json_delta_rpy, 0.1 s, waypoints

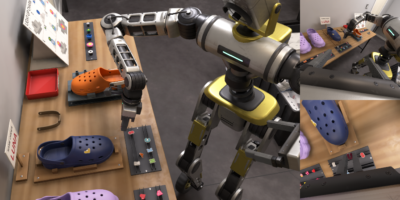R 391 -240 907, 25 -9 -96, -71 -70 -12, 16. L 318 227 1164, 3 -90 -43, -100 -5 5, 110. Base. Camera 892 376 1830, -51 -49 -71, -68 73 -1

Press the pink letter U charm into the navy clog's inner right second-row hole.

{"right": {"position": {"x": 58.7, "y": -11.9, "z": 14.6}, "rotation": {"roll": -4.6, "pitch": -4.7, "yaw": 3.7}, "grip": 0.13}, "left": {"position": {"x": 0.0, "y": 0.1, "z": -0.3}}, "base": {"forward": -0.5, "left": 0.0, "turn_left": 0.0}}
